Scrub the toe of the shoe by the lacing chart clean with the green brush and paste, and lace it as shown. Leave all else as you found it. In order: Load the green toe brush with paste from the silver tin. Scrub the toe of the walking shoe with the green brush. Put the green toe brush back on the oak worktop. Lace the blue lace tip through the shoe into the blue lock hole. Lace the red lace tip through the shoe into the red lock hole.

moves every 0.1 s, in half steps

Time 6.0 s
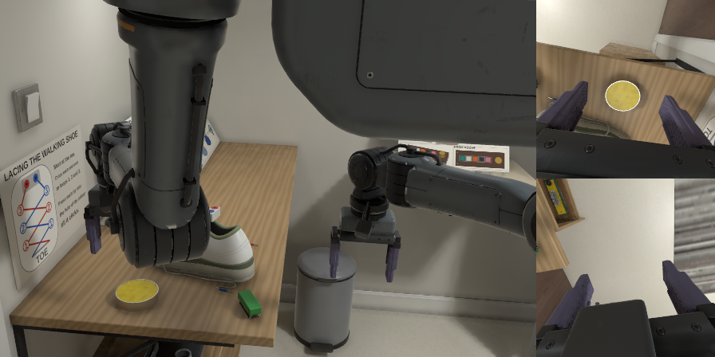C521 R546630460500600500599500489094e587561380 L433623467500600500401500511094e469565384

hold
hold
Re507498510
Re512494517
Re510492518
Re509492520
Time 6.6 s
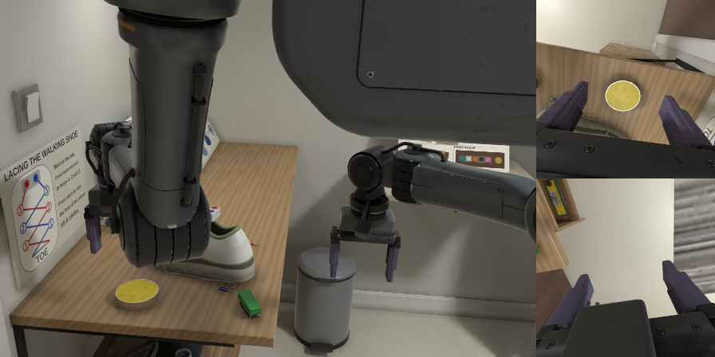C521 R547630460500600500599500489094e589560383 L433623467500600500401500511094e469565384

Re511490524
Re511488527
Re511486529
Re509484531
Re509482534
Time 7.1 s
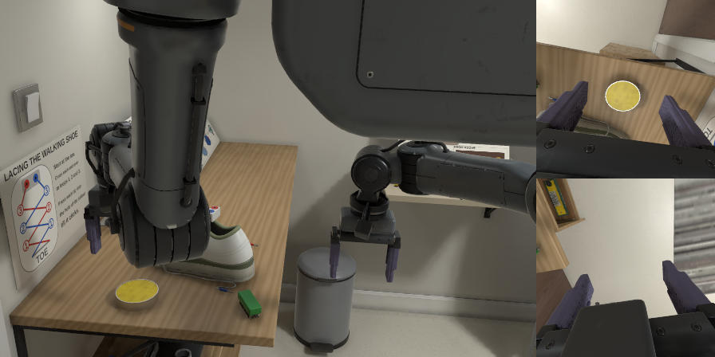C521 R546630460500600500599500489094e592556390 L433623467500600500401500511094e469565384

Re512480536
Re514476538
Re514474538
Re511472538
Re512470536
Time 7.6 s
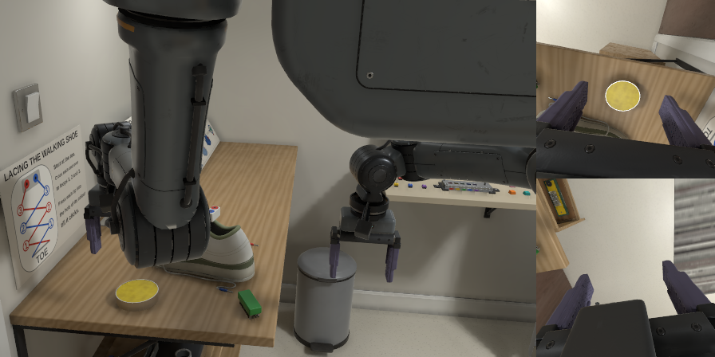C521 R546630460500600500599500489094e596550400 L433623467500600500401500511094e469565384

Re512470536
Re511470535
Re509468534
Re508466532
Re507468531
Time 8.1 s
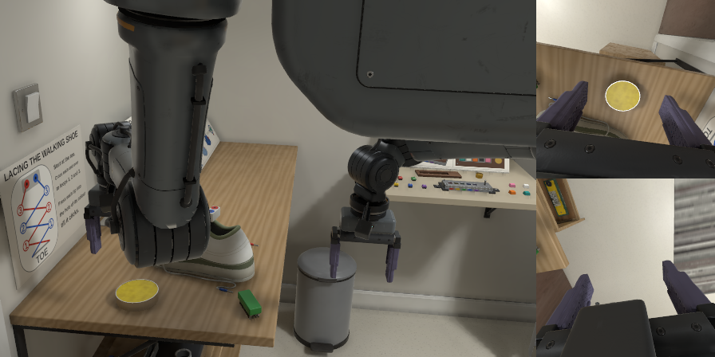C521 R547630460500600500599500489094e599541410 L433623467500600500401500511094e469565384

Re505468530
Re504466528
R507494498501494501500e515472522 L505500494500500500466
R520486491503480503500e543486510 L522500482
R531482482503470503500 L539500468500498500500
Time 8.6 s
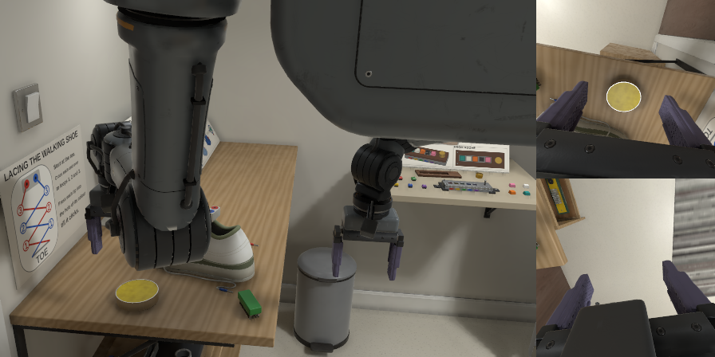C521 R548628459499600502600501496094e604534416 L435623465500600500401500511089e470565381

R536480479503466503500 L550502459
R533478479503466506500 L555500453500498500500
R535478481503466506500 L566498444500496500500
R535480481504466504500 L573498437
R535480481504466504500 L576500434499496499500
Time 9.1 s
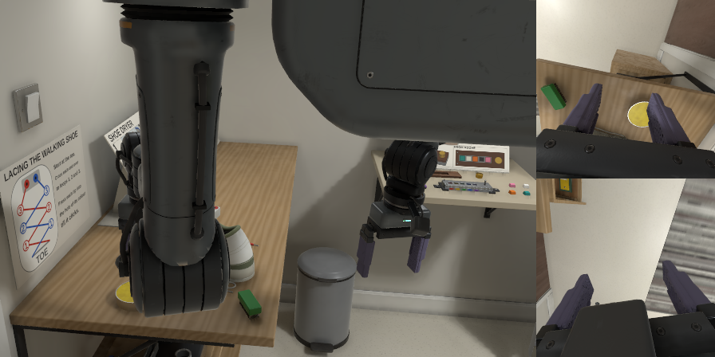C521 R558622453494600504596504529094e622533414 L452622451499600501400499508060e477569364

R535478481504466504500 L577500435499496499500
R535478481504466504500 L577498435500496500500
R535478481504466504500 L579498434
R535480481503466503500 L577500433499496499500
R535480481503466503500 L577500435499496499500
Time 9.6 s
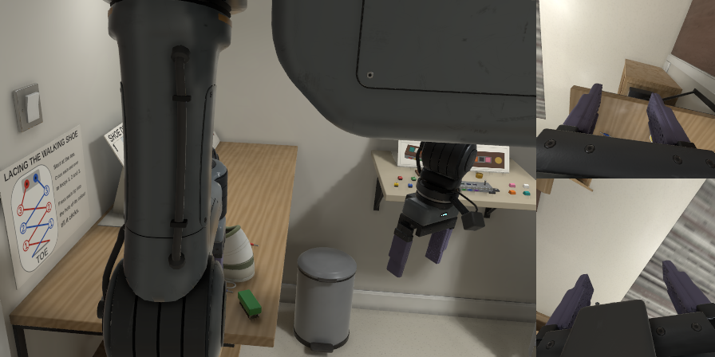C521 R568616448489599506581506558094e638529409 L473622433500600500400500504060e477567342

R533478482504466504500 L577498435500496500500
R535478481504466504500 L577498433
R535480481503466506500 L577498435499498499500
R535480483503466506500e545474482 L577498438499496499500
R535478483504466504500 L579498437
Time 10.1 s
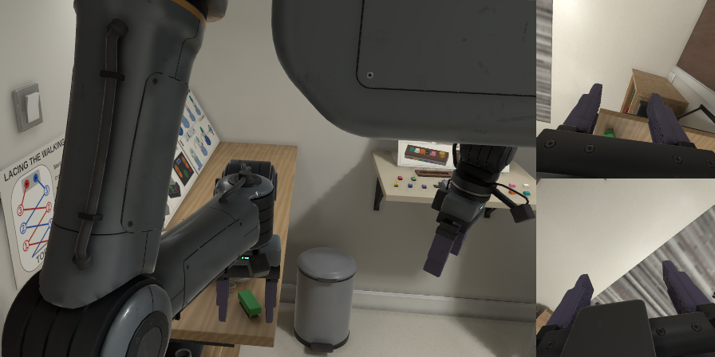C521 R578610443483598505557506582094e651524404 L495621415499600500400499501060e464562331

R533478482504466504500 L577500435501496499500
R535478481504466504500 L577498435501496499500
R535478481504466504500 L577498438499496499500
R536478482504466504500 L576498440
R536480482503466503500 L570498443499498499500
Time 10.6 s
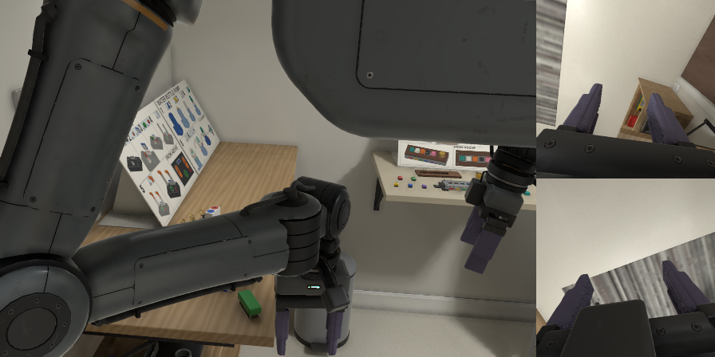C521 R587604437478597503527503596094e662517397 L517621396500600500400500497060e448560340

R535480481503466503500 L562498449500498500500
R532478481504466504500 L553500459500498500500
R533478482504468504500 L543500469
R528484485503474503500 L532498478499498499500
R514492494500486503500 L515498490
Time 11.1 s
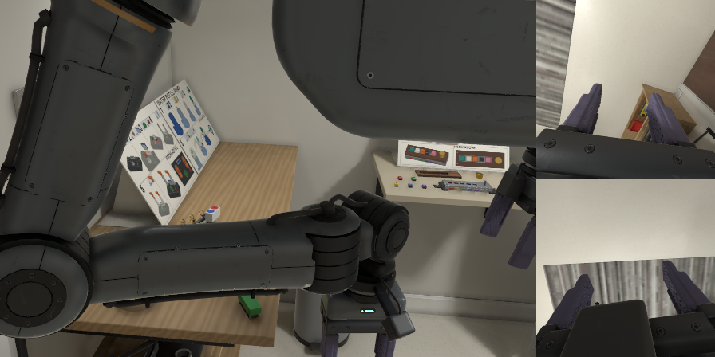C521 R596599433475597500499500600094e670512390 L529621386500600500400500496060e447562352

R501498499 L503500500
hold
hold
B502500502
B507501507
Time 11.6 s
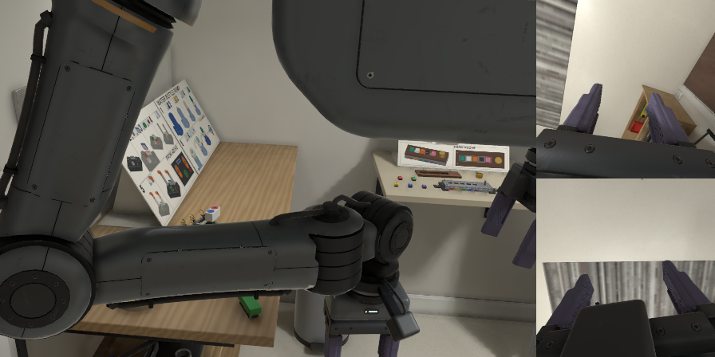C521 R596598432474596498495500600094e670511390 L530621385500600499400500495060e447562352

B515502515
B525504523
B534505531
B541506539
B547508546
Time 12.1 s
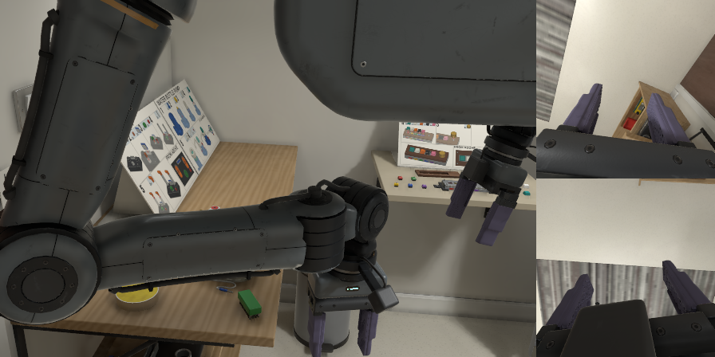C521 R586598453474596496485500599094e664511418 L525621399500600500401500485060e446562358

B552509551
B557510556
B562511560
B565512562
B567512564
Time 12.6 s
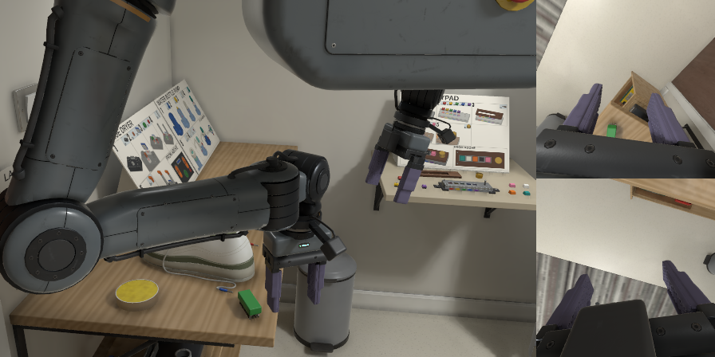C521 R558598493476596490464500593094e641511476 L510621428500600500407500464060e441562370

B567513565
B567513565
B565512563
B562511561
B558510557
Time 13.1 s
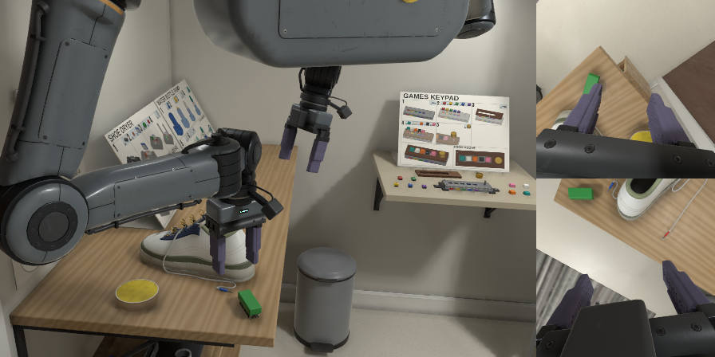C521 R515598530479596485442500581094e600511534 L485621455500600500419500442060e433562382

B554509552
B548508547
B542507540
B534506533
B526504525
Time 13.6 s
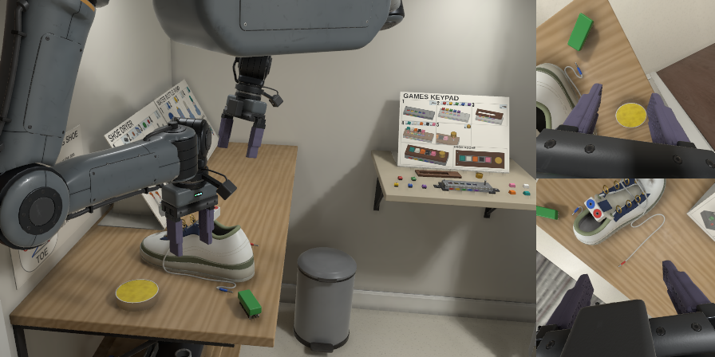C521 R481598549482597481429500570094e564511567 L464621470500600500430500429060e425562389

B518502518
B510501509
hold
hold
hold
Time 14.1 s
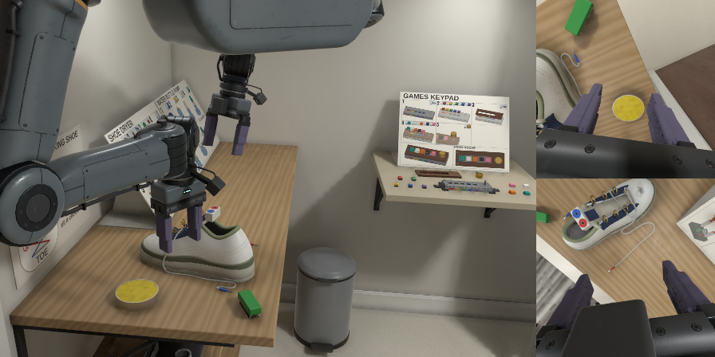C521 R474598552482597481427500568094e556511573 L460621472500600500432500427060e424562390

hold
hold
hold
hold
R500510500e500510500 L500510500e500510500
R500526500e500526500 L500526500e500526500
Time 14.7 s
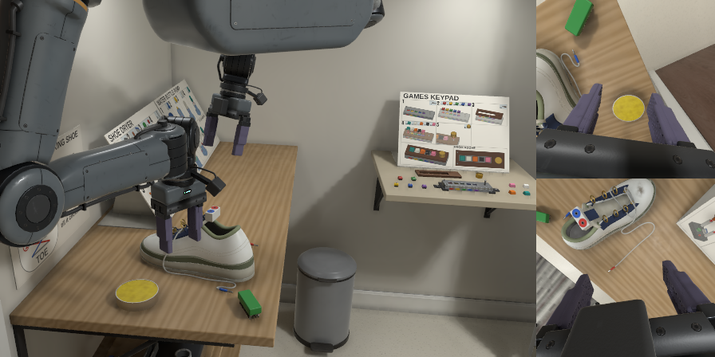C521 R474599552482597481427500568094e556512573 L460622472500600500432500427060e424563390

R501536499e500536500 L500536500e500538500
R500534500e500534500 L500532500e499536501
R499520501e500522500 L500520500e499522501
L500508500e500508500
hold
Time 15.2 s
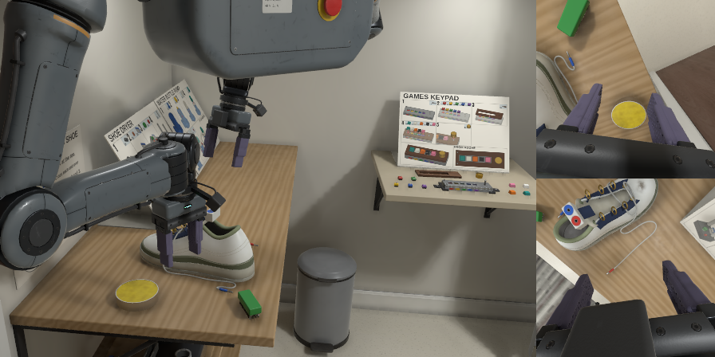C521 R474606552482596481427500568094e556519573 L460628472500600500432500427060e423570390

hold
L517508502500506500500
L534516505500512500500
L547520508500518500500
L555524508500522500500
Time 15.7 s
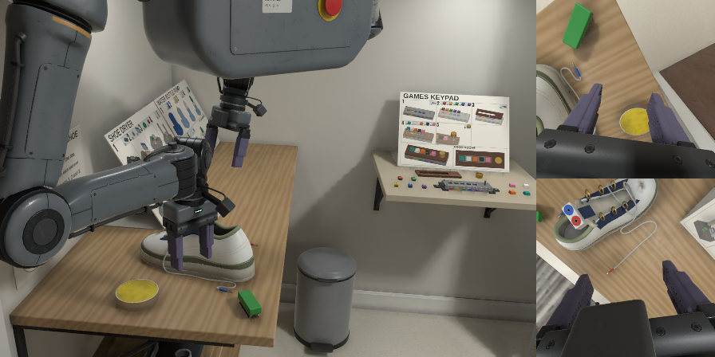C521 R474606552482597481427500568094e556519573 L466631473500600500426500433060e424571394

L567530511500526500500
L577532512501528499500
L580532512501530499500
L575534510500530500500
L561538508500524500500
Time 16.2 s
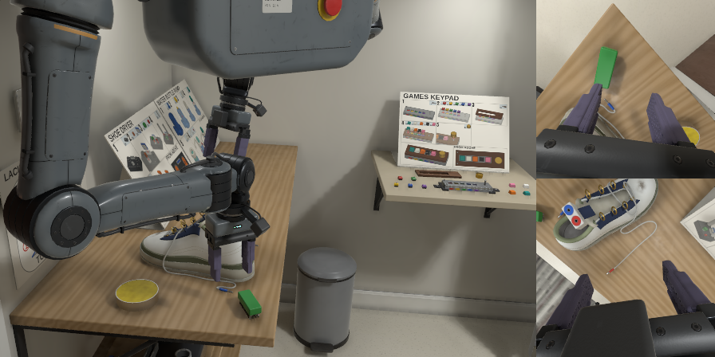C521 R474606552482597481427500568094e556519573 L486641476499600500411499455060e430575407

L545542507501518499500
L526542502
L510538501499502499500
L503524500
hold
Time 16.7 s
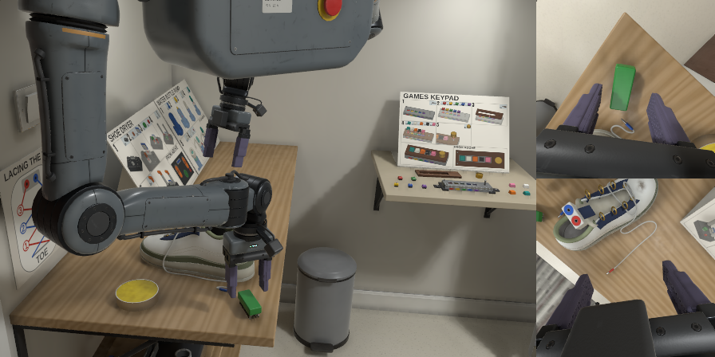C521 R474606552482597481427500568094e556519573 L493651477500600499407500462060e436576410

hold
hold
L502518504501498499500
L503538508503496500500
L503542506
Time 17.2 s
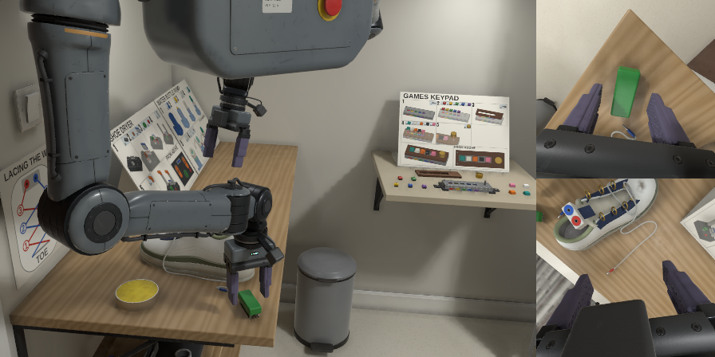C521 R474606552482597481427500568094e556519573 L493655478500600500408500461060e437576411

L502534504
L500520500
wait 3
L500500500500500500460
L500500500500500500460
L500500500500500500460
